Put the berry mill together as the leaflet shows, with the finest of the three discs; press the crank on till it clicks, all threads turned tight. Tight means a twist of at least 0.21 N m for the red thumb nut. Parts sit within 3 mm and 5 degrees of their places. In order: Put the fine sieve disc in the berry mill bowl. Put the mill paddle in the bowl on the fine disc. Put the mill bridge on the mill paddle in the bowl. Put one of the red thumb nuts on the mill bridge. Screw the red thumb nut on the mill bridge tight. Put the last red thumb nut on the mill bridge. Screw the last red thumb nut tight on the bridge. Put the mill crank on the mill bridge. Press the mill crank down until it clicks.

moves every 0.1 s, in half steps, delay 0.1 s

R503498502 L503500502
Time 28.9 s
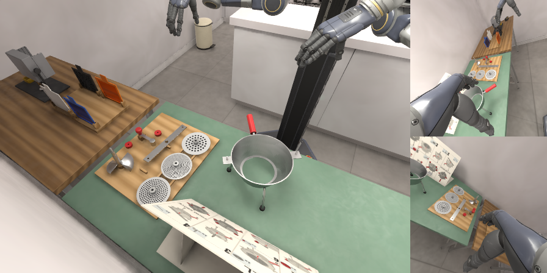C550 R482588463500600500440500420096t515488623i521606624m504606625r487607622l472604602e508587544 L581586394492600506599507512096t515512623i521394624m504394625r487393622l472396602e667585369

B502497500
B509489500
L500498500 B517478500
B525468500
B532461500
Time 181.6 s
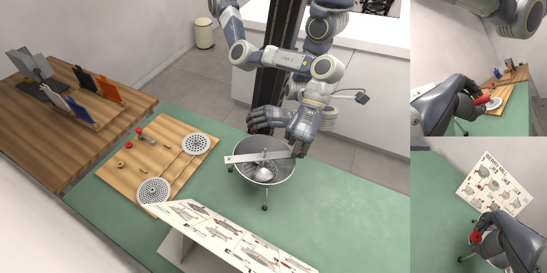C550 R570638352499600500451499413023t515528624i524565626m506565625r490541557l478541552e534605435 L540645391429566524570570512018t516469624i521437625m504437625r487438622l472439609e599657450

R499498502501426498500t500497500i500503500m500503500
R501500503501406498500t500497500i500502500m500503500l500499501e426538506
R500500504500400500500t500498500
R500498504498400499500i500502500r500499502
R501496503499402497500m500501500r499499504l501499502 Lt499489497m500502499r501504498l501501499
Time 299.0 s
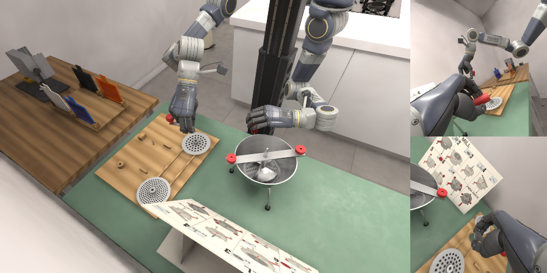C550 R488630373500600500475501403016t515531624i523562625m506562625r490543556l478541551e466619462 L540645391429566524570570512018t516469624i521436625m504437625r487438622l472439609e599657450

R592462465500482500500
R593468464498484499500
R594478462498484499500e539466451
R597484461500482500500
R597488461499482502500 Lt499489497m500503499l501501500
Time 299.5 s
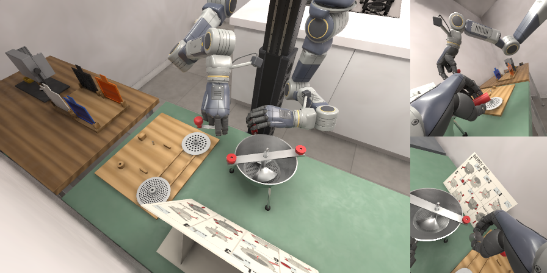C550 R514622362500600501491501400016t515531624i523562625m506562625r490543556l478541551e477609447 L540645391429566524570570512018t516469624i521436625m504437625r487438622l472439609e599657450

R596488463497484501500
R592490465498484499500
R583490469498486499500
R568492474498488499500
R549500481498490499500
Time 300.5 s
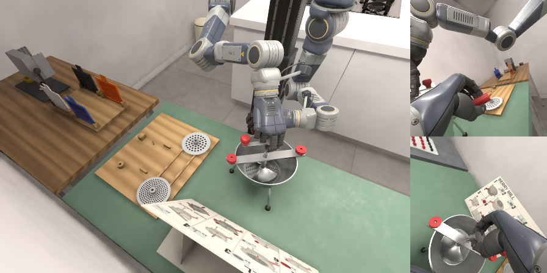C550 R545625349500600501510501401016t515531624i523562625m506562625r490543556l478541551e499602434 L540645391429566524570570513017t515469624i521436625m504437625r487438622l473439609e599657450

hold
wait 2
R498498503
R497498505
R497498505 Lt500489497l499501500
hold
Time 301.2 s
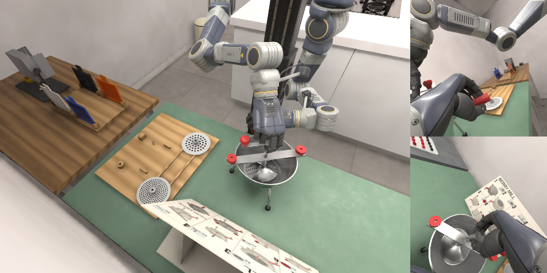C550 R544625349500600501510501400016t515531624i523562625m506562625r490543556l478541551e498603434 L540645391429566524570570513017t515469624i521436625m504437625r487438622l473439609e599657450

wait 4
R501500506498500503500e496496500
R501502506
hold
R500502504499500502500
R500504504
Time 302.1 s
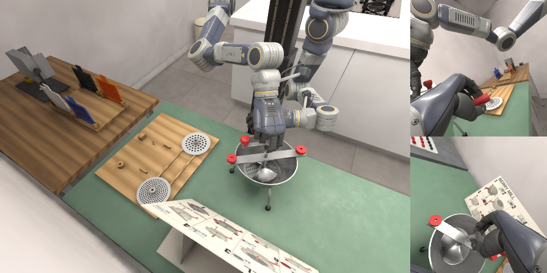C550 R544626349499600500510500400016t515531624i523562625m506562625r490543556l478541551e498602434 L540645391429566524570570512017t515469624i521436625m504437625r487438622l472439609e599657450

R500504504
R499502502
R499502502
R500502504
R500504504
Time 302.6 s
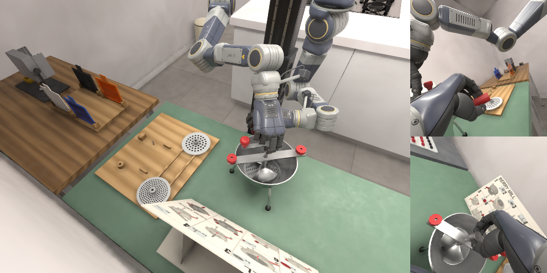C550 R544627349498600499510500400016t515531624i523562625m506562625r490543556l478541551e498603435 L540645391429566524570570512017t515469624i521436625m504437625r487438622l472439609e599657450

hold
R499504502
hold
R500500504
hold
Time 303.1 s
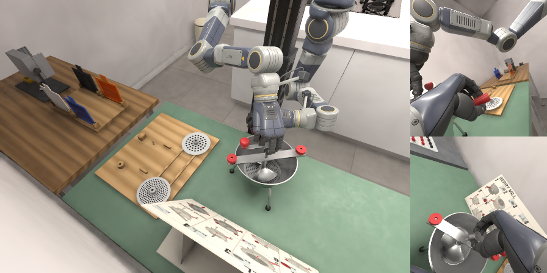C550 R544628349498600499510500400016t515531624i523562625m506562625r490543556l478541551e498604435 L540645391429566524570570512017t515469624i521436625m504437625r487438622l472439609e599657450

hold
R501504503
R501510503 Li500506499m500503498l501502500
R500514504
R498512503
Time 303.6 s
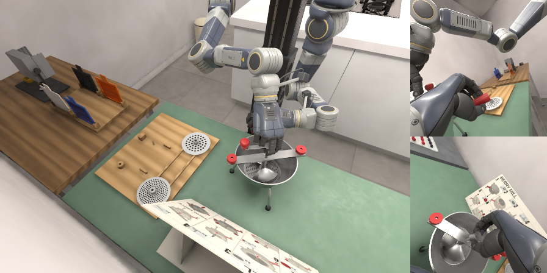C550 R544630349498600499510500400016t515531624i523562625m506562625r490543556l478541551e498605435 L540645391429566524570570512017t515469624i521436625m504437625r487438622l472439609e599657450

hold
R500500504
hold
hold
Rt502512497i500493498m499495498
Rt501504499i500498499m500498499
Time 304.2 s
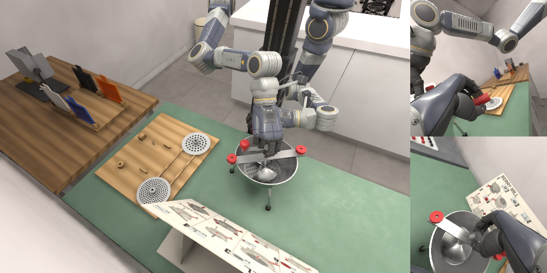C550 R544632350498600499510499400016t515531624i523562625m506562625r490543556l478541551e497606436 L540645391429566524570570512017t515469624i521436626m504437625r487438622l473439609e599657450

R501496503t500499500i500501500m500501500
R501492503t500498500i499502500m501502500
R501480503501500498500t500497500i499503500m500503500
R499470502t500496500i500504500m500504500
R499470490499500497500t500490500i500509500m500511500r500498504l500499504
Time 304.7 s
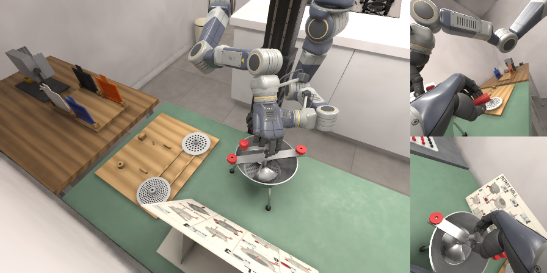C550 R544628349499600500510500400023t515528624i523566625m506565625r490543556l478541551e498604435 L540645391429566524570570512018t515469624i521436626m504437625r487438622l473440609e599657450

R499480476t500492500l500499503
R501490468i500506500m500507500r500498507l501498506
R500498469m500502500l500500503
R500506481r500500504l500500503
R500512493500500500500r500500502l500500502
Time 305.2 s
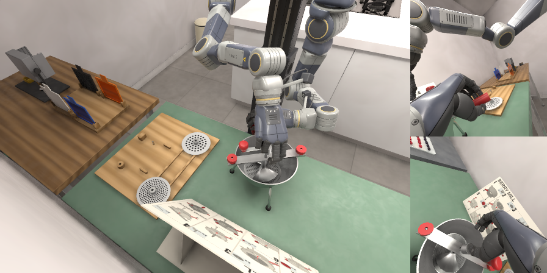C550 R544626342500600500510500400040t515520624i524574625m507575625r490541563l478540557e503599432 L540645391429566524570570512018t515469624i521436626m504437625r487438622l473440609e599657450

R500514500r500500502
R498514503r500500502
R498518503l501500501
R498524503t499499500r500499501
R498530503
